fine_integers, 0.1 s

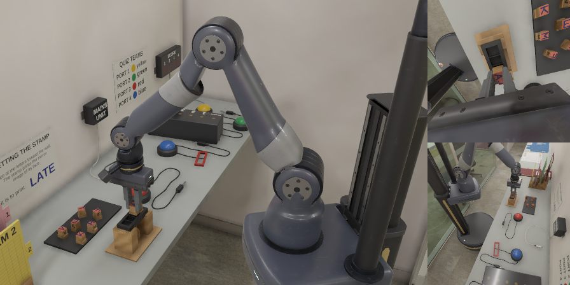R 445 -192 119, -1 0 -100, 83 -56 -1, 18. Base. Camera 466 809 853, -21 -85 -48, -98 22 3
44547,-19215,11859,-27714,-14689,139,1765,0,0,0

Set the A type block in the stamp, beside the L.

44530,-19272,11228,-27712,-14700,138,0,1,0,0
